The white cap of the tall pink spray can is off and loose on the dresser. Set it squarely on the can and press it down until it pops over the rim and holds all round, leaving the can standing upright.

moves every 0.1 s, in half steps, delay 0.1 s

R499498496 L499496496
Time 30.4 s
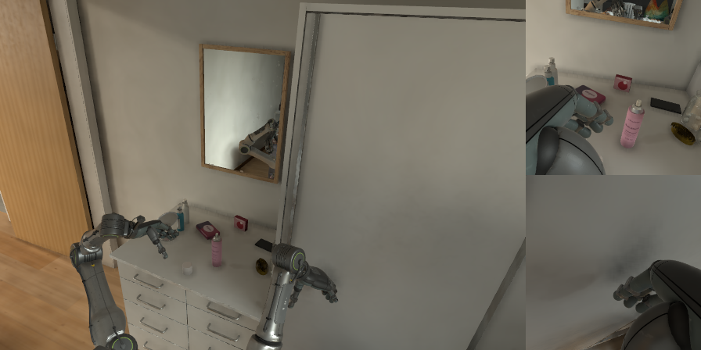C524 R551695435500600500592500539114t518487647i525624648m505625649r485625645l467623622e502702371 L418694496566575499497501400114t518513647i525376648m505376649r485375645l467377622e329714499

hold
Li501500500r500512501l500503502
Li502500500m501500500r500549492l502526508
Li503500500m502500500r502569465l507563495
Lm502500500r503557437l509570461
Lm502500500r503525447l506543446
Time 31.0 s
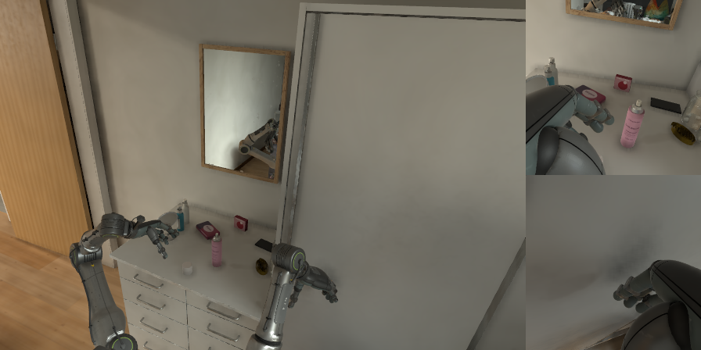C524 R551695435500600500592500539114t518487647i525624648m505625649r485625645l467623622e502702371 L418694496566575498497501400114t518513647i527376649m506376649r485428633l469412630e328714498

Lr501504473l501511459
Ll500500485
Lr500500498l501500496
R499496496 L501496497l501500498
R499490496e499492503 L500490496e508496510
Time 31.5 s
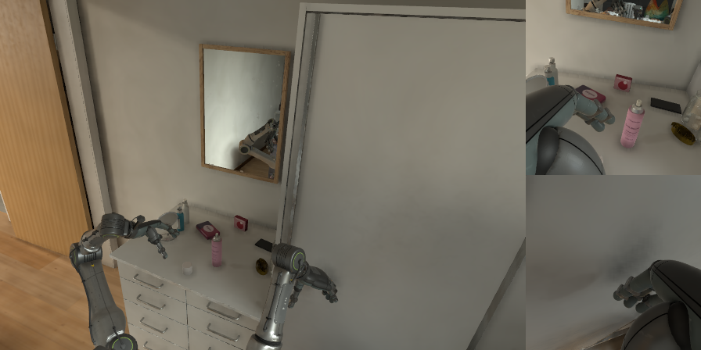C524 R551695435500600500592500539114t518487647i525624648m505625649r485625645l467623622e502702371 L418694496566575498497501400114t518513647i528376648m508376649r488453579l475455574e328714498

R499482496e499484503 L500480496e508486510
R499470496e501472502 L499468496l500499499e510474509
R499460496e499462503 L499456496e508464510
R497448497e496448501 L499446496l500499499e506452504
R497438497e492436501 L499436496e496440495
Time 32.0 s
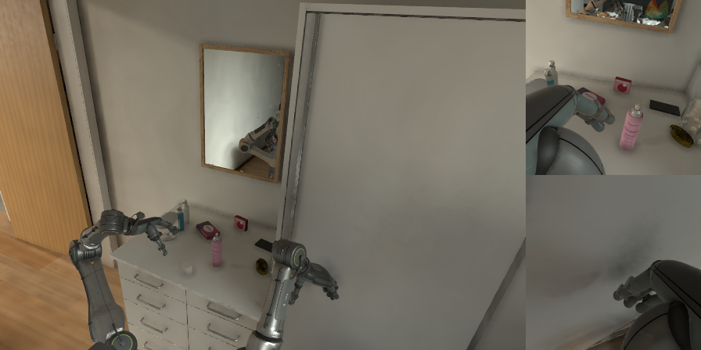C524 R551691434500600500592500539114t518487647i525624648m505625649r485625645l467623622e502699371 L418690496566575498497501400114t518513647i528376648m508376649r488453579l475454572e328710498

R497428497e482420498 L500428496e485428478
R499428496e482420498 L500426496e486428480
R499434496e489430500 L500432496e495436493
R499438496e496440501 L499436496e505444507
R499442498e501444502 L499440498e509446512
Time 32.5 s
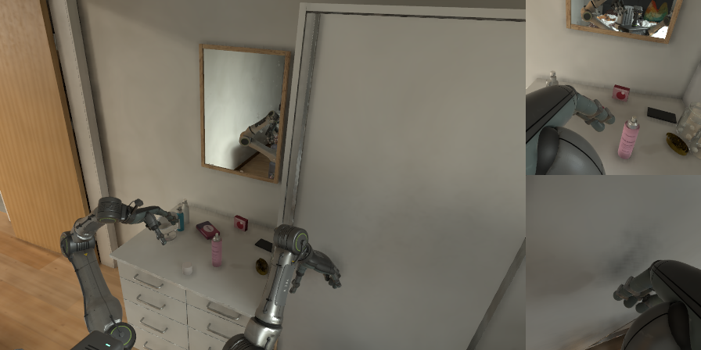C524 R551677434500600500592500539114t518487647i525624648m505625649r485625645l467623622e500685371 L418676496566575498497501400114t518513647i528376648m508376649r488453579l475454572e325697494

R499440498e498442501 L499438498e507444508
R499438496e496438501 L499436496e504442505
R498436494e494436500 L500436496e503440501
R499438496e496438501 L500438496e504444505
R499438496e496438501 L500438496e504442505
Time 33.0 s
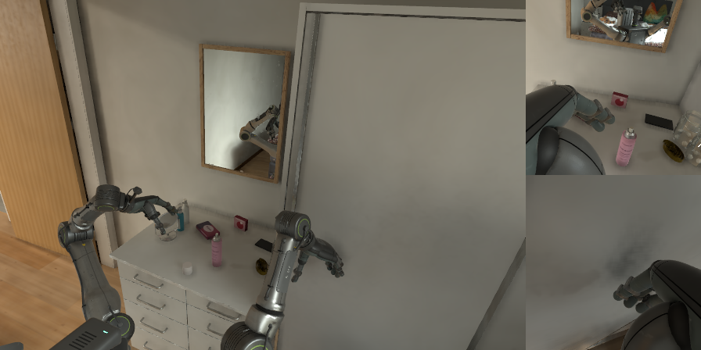C524 R551665435500600500592500539114t518487647i525624648m505625649r485625645l467623622e500673371 L418665496566575498497501400114t518513647i528376648m508376649r488453579l475454572e325685494

R499440496e499442503 L499438496e509446512
R497438497e496440501 L499436496e507444508
R497440497e501444502 L499438496e509446514
R499440496e499440503 L499438496e508444510
R499438496e496438501 L499436496e505442507
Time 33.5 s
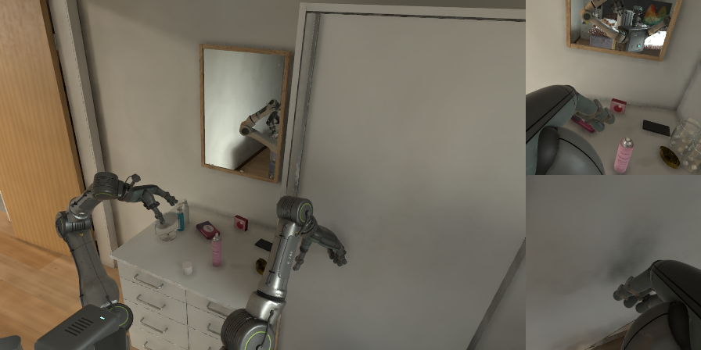C524 R551654435500600500592500539114t518487647i525624648m505625649r485625645l467623622e500662371 L418653496566575498497501400114t518513647i528376648m508376649r488453579l475454572e325674494

R499438496e494436500 L499436496e503440503
R498440494e496440501 L500438496e507444508
R498440494e498442501 L499440496e508446510
R499442496e498442501 L499440496e508446510
R499442496e499442503 L501440497e508446510
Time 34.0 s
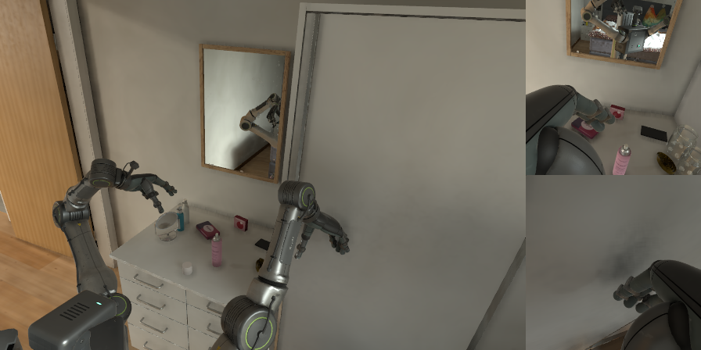C524 R551643435500600500592500539114t518487647i525624648m505625649r485625645l467623622e500650371 L418643496566575498497501400114t518513647i528376648m508376649r488453579l475454572e325662494

R497440497e496440501 L500438496e507444508
R496436495e496436501 L499436496e504442505
R498440494e496438501 L499438496e507444508
R498440494e496440501 L499440496e507446508
R499442496e499444503 L499442496e509448512
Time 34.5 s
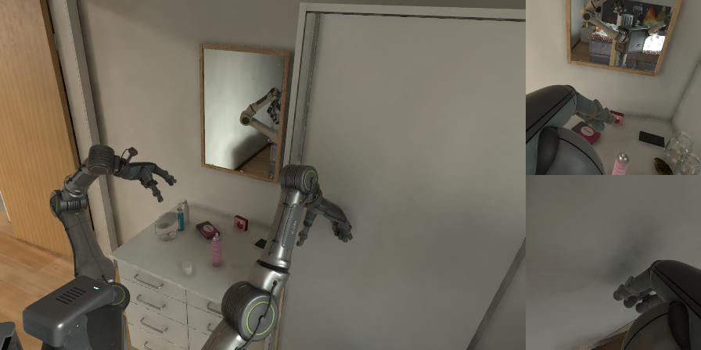C524 R551631435500600500592500539114t518487647i525624648m505625649r485625645l467623622e500639371 L418630496566575498497501400114t518513647i528376648m508376649r488453579l475454572e325651494

R499444496e501446504 L500442496e512450515
R499450496e508456505 L499448496e524456530
R499458496e513466506 L499456496e529466538
R499470496e508476505 L500466496e526476531
R499482496 Le516484520
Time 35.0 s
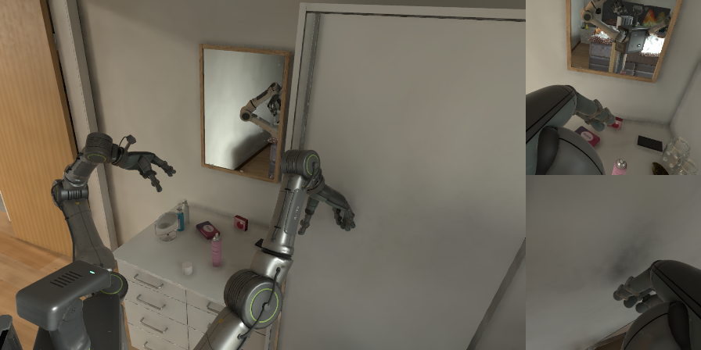C524 R551621435500600500592500539114t518487647i525624648m505625649r485625645l467623622e502629371 L418621496566575499497501400114t518513647i528376648m508376649r488453579l475454571e327641497

hold
hold
hold
hold
hold
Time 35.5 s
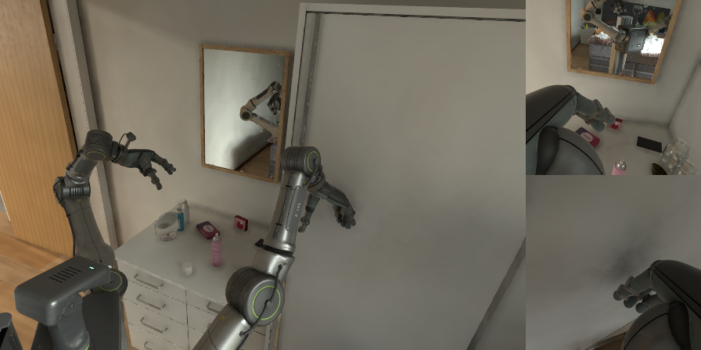C524 R551620435500600500592500539114t518487647i525624648m505625649r485625645l467623622e502628371 L418619496566575498497501400114t518513647i528376648m508376649r488453579l475454572e329639499

E500503
E500521
E500548
E500572
L499496496 E500578
E500559
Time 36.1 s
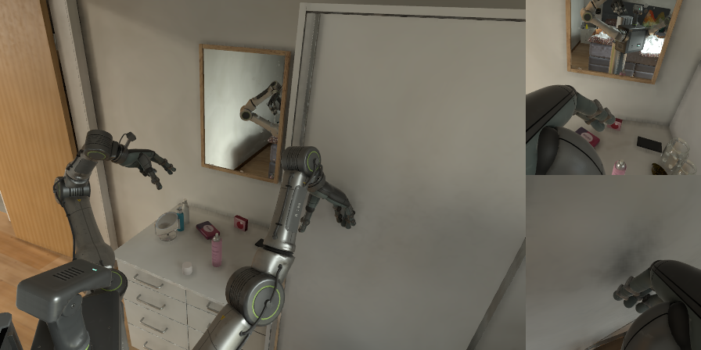C524 R551620435500600500592500539114t518487647i525624648m505625649r485625645l467623622e502628371 L418619496566575498497501400114t518513647i528376648m508376649r488453579l475454571e329639499

hold
hold
hold
hold
hold
hold
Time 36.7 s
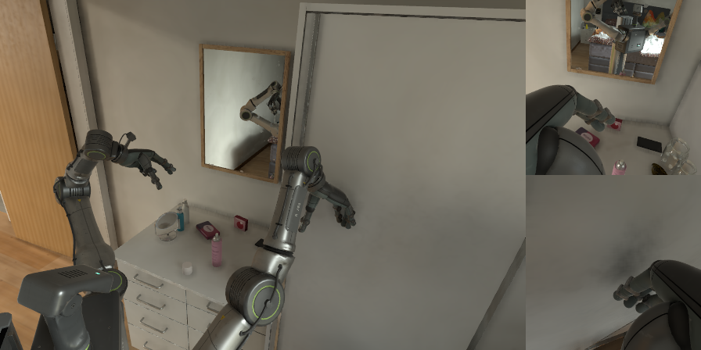C524 R551620435500600500592500539114t518487647i525624648m505625649r485625645l467623622e502628371 L418619496566575498497501400114t518513647i528376648m508376649r488453579l475454571e329639499

hold
R499494496 L499492496e507498506
R498488494e496488501 L499486496e507492506
R498478494e496478501 L499476496e507482506
R498468494e498468501 L498466494e507472508
R499456496e497456503 L500454494e507460508
R499446496e496444501 L500444496e507450506
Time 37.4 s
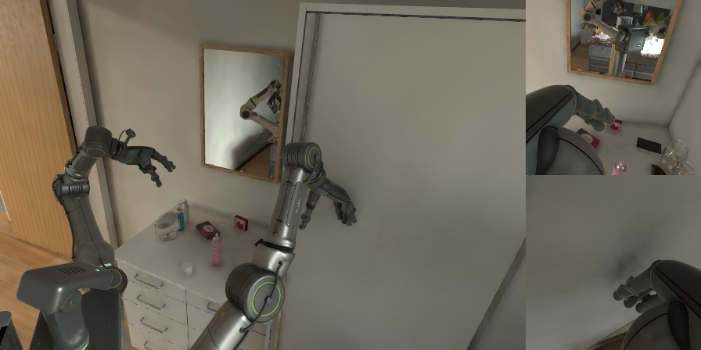C524 R551616435500600500592500539114t518487647i525624648m505625649r485625645l467623622e502625371 L418616496566575498497501400114t518513647i528376648m508376649r488453579l475454572e328637498

R497436497e489432500 L500434496e496438495
R496428495e480418499 L499426496e485426478
R496430495e482422498 L498428494e489430481
R497434493e489430500 L498432494e497438493
R498440494e496440501 L500438494e507444506
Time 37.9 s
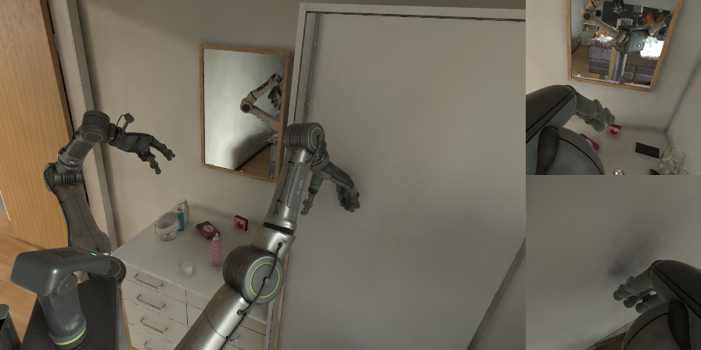C524 R551605435500600500592500539114t518487647i525624648m505625649r485625645l467623622e500612371 L418605496566575499497501400114t518513647i528376648m508376649r488453579l475454571e326624495

R501442497e497442503 L501440497e509446512
R499442498e496440501 L501438497e508444510
R497438497e494436502 L499436496e505444507
R496438495e496440501 L498438494e508446510
R495438493e494438502 L498438494e507444506
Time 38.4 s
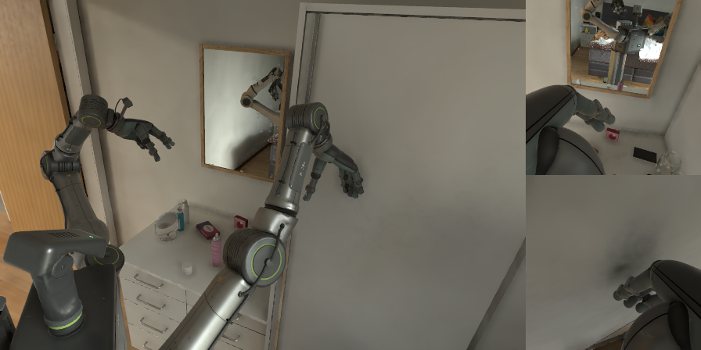C524 R551593435500600500592500539114t518487647i525624648m505625649r485625645l467623622e500600371 L418592496566575498497501400114t518513647i528376648m508376649r488453579l475454571e325612494

R498442494e496440501 L498440494e507446508
R499444496e496442501 L500440496e508446510
R499440496e496438501 L500438496e507444508
R498438494e494436502 L499436496e507442506
R498438494e496438501 L499438496e507444508
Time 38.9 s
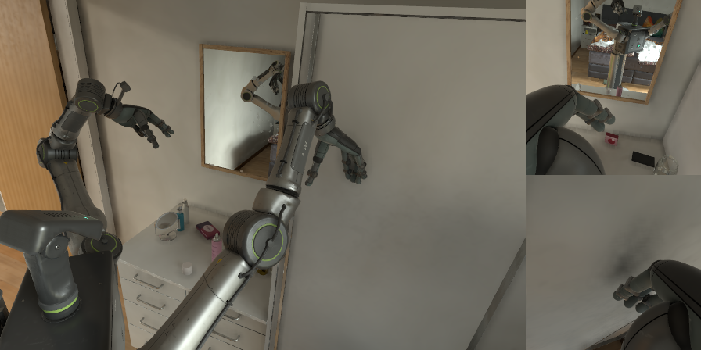C524 R551581435500600500592500539114t518487647i525624648m505625649r485625645l467623622e500589371 L418581496566575498497501400114t518513647i528376648m508376649r488453579l475454572e325601494

R498442494e499442503 L498440494e509448512
R498442494e497442503 L498440494e508446510
R498440494e494438502 L500438496e507444506
R498440494e494436502 L500438496e504442505
R496438495e494436502 L499438496e507444506
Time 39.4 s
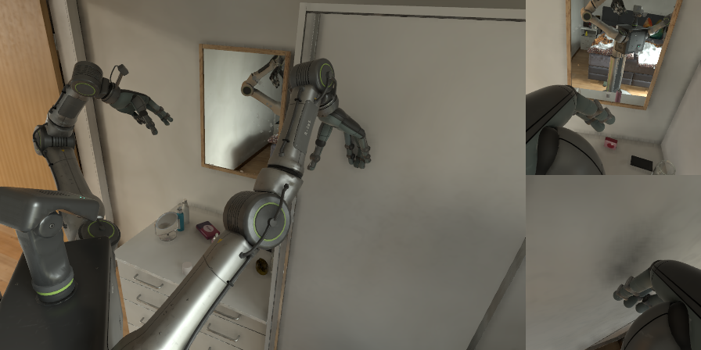C524 R552571435500600500592500539114t518487647i525624648m505625649r485625645l467623622e500578371 L418570496566575499497501400114t518513647i528376648m508376649r488453579l475454571e325590494

R496440495e496440501 L498438494e508446510
R496440495e496440501 L498438494e508446510
R498440494e496440501 L499438496e508444510
R498442494e499442503 L499440496e509446512
R498444494e499442503 L499440496e511448513
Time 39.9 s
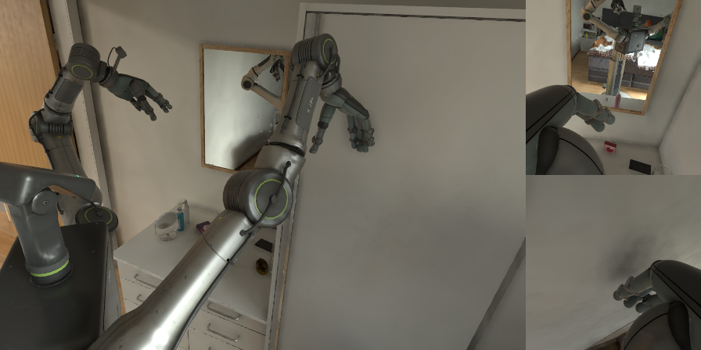C524 R551558435500600500592500539114t518487647i525624648m505625649r485625645l467623622e500566371 L418558496566575499497501400114t518513647i528376648m508376649r488453579l475454571e325578494

R498444494e499444503 L498440494e511448513
R498444494e500446504 L500442494e513450517
R496448495e506452504 L500448494e524456530
R496456495e508462505 L500456496e532466539
R498468494e506472504 L500466496e527476533
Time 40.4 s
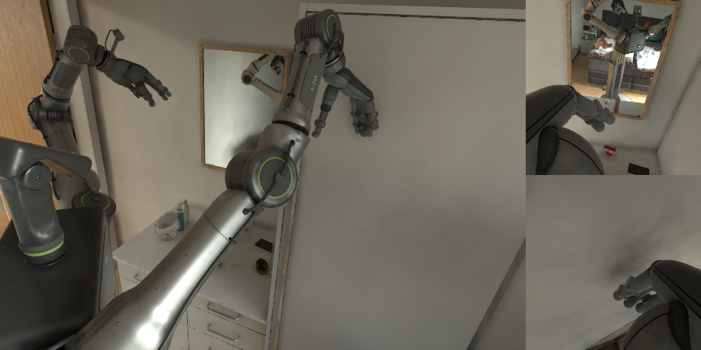C524 R551548435500600500592500539114t518487647i525624648m505625649r485625645l467623622e501556371 L418547496566575499497501400114t518513647i528376648m508376649r488453579l475454571e326568495

R500480496e501480504 L499476496e518484521
Le510492509
hold
hold
R495496493
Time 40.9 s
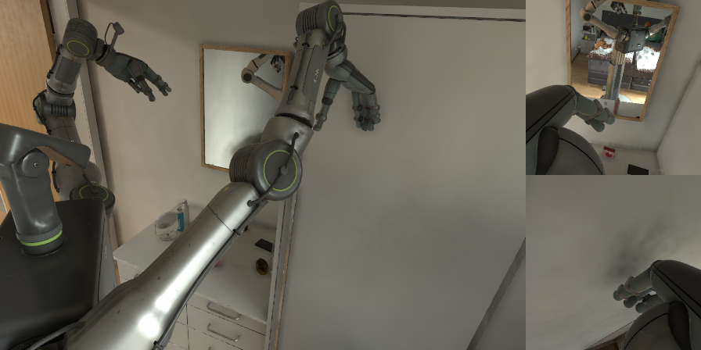C524 R552545435500600500592500539114t518487647i525624648m505625649r485625645l467623622e503553371 L418544496566575498497501400114t518513647i528376648m508376649r488453579l475454571e329564499

hold
hold
hold
L503498497
L505500496501504504500
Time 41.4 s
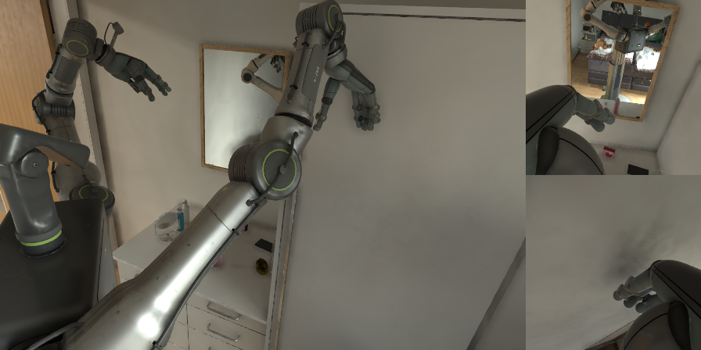C524 R552545435500600500592500539114t518487647i525624648m505625649r485625645l467623622e502552371 L418544496566575498497501400114t518513647i528376648m508376649r488453579l475454571e328564499

L512504498502508506500
L522508501503512509500
L533516503505518513500
L543522507506522517500
L550528509508528521500
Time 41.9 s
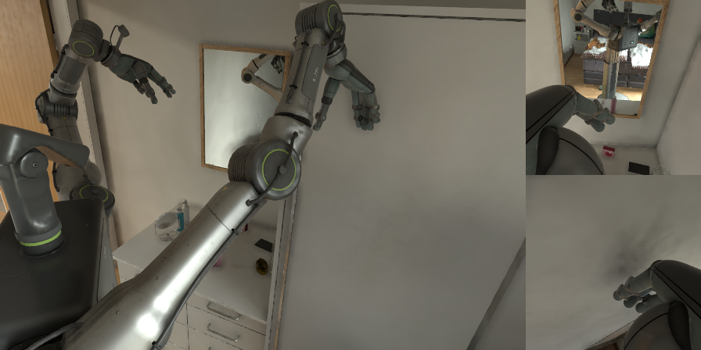C524 R551544435500600500592500539114t518487647i525624648m505625649r485625645l467623622e502552371 L421546497562578495490502401114t518513647i528376648m508376649r488453579l475454572e330564500

L555536511508532522500
L560542512509538524500
L565550514512542526500
L568558517512546527500
L572566520512548527500e551520539
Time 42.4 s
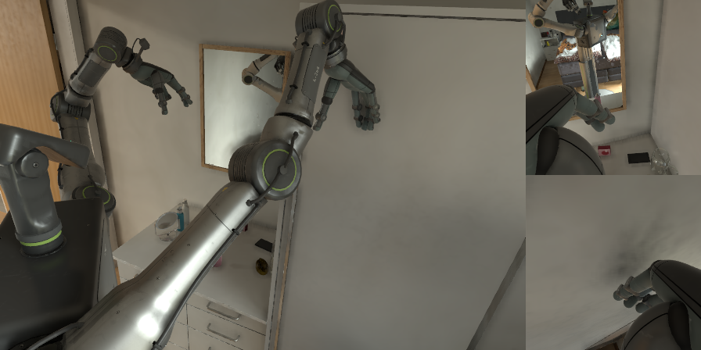C524 R551544435500600500592500539114t518487647i525624648m505625649r485625645l467623622e502552371 L432555500546588487466504406114t518513647i528376648m508376649r488453579l475454571e337565505

L572574520512552527500e551524539
L570580523512554526500e551530541
L569588524511556524500e552538543
L567594526510556522500e550544543
L564600528510556520500e547550540
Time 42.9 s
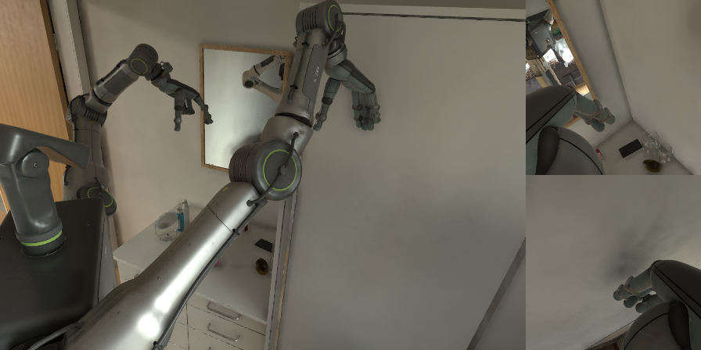C524 R552545435500600500592500539114t518487647i525624648m505625649r485625645l467623622e502552371 L445571505523596482435501424114t518513647i528376648m508376649r488453579l475454571e347569512

L560604529510556515500e544554539
L553606527509554514500e539558537
L548608527508552510500
L541608525507550508500
L537608525508548505500
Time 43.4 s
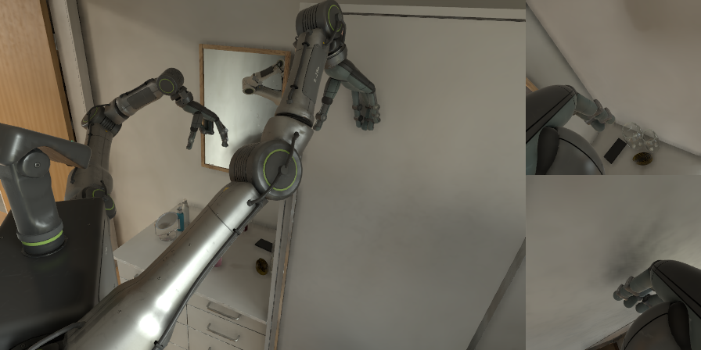C524 R552544435500600500592500539114t518487647i525624648m505625649r485625645l467623622e502552371 L456592511505598482412496453114t518513647i528376648m508376649r488453579l475454571e355579520

L530606523508546504500
L525602523507542502500
L518596521506538500500
L515590518506534500500
L510580515506528498500
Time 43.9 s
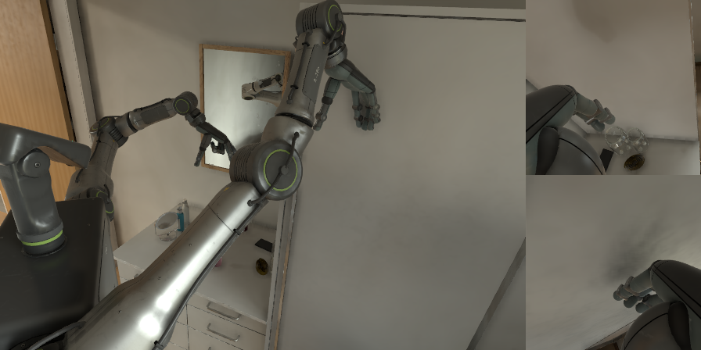C524 R552544435500600500592500539114t518487647i525624648m505625649r485625645l467623622e502553371 L461612516498599485402495481114t518513647i528376648m508376649r488453579l475454571e358590524

L507572512506524498500
L504560511504520499500
L503550507504518499500
L501536504503514497500
L499524503
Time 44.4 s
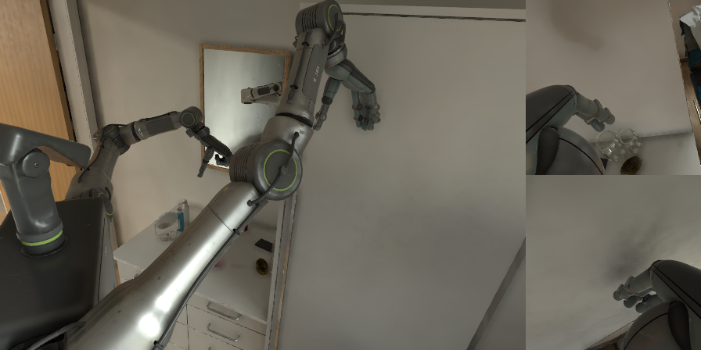C524 R551544435500600500592500539114t518487647i525624648m505625649r485625645l467623622e502552371 L463625519496599488400496495114t518513647i528376648m508376649r488453579l475454571e359598525

L497512499
hold
hold
hold
L497498497
hold
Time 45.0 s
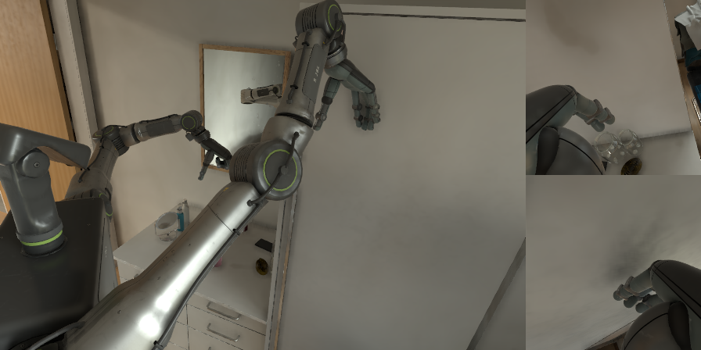C524 R551544435500600500592500539114t518487647i525624648m505625649r485625645l467623622e502552371 L463628520497599489400497499114t518513647i528376648m508376649r488453579l475454571e358599525

hold
hold
hold
L493496494
L493494492
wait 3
